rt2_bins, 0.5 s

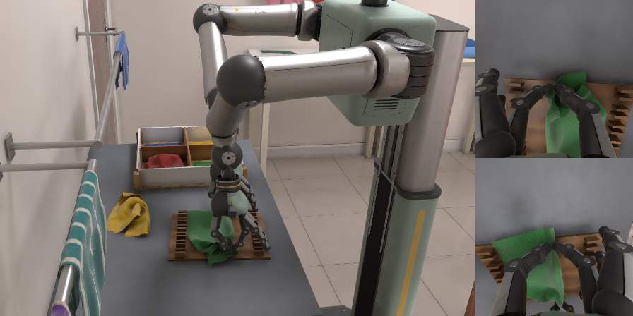R 394 -43 41, -4 1 -100, -99 10 5, 0, tips 0 -12 145, 23 77 145, 0 5 146, -23 78 145. L 411 153 40, -3 25 -97, 99 -11 -6, 1, tips 0 10 146, 23 -88 140, 0 -9 148, -23 -88 140. Base. Camera 571 1188 800, -15 -89 -44, -99 15 3

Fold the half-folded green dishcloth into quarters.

0 127 128 127 128 128 128 255 128 128 128 128 128 128 128 128 128 128 128 128 127 128 127 128 128 128 254 128 128 128 128 128 128 128 128 128 128 128 128 128 128 128
